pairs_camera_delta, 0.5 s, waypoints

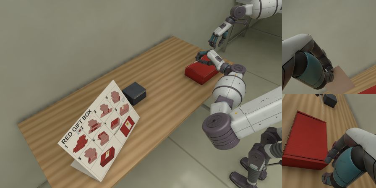R 579 -374 1384, 4 69 72, -94 26 -20, 26, tips 21 35 153, 30 81 155, 5 81 154. L 387 -223 1190, -51 1 86, 44 87 24, 0, tips 22 -53 151, 29 -68 153, 6 -69 153. Base. Camera 1697, -4 -69 -72

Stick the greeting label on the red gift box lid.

R: position x=+0 y=+0 z=+0 grip=-1 thumb thumb_x=+0 thumb_y=+0 thumb_z=+0 index index_x=+0 index_y=+0 index_z=+0 middle middle_x=+0 middle_y=-1 middle_z=+0 | L: position x=+135 y=-50 z=+66 rotation rx=+0.1 ry=+0.9 rz=+0.3 grip=+1 thumb thumb_x=+1 thumb_y=-12 thumb_z=-4 index index_x=+0 index_y=+12 index_z=-5 middle middle_x=+0 middle_y=+6 middle_z=-3 | base forward=+0 left=+0 turn_left=+0.0
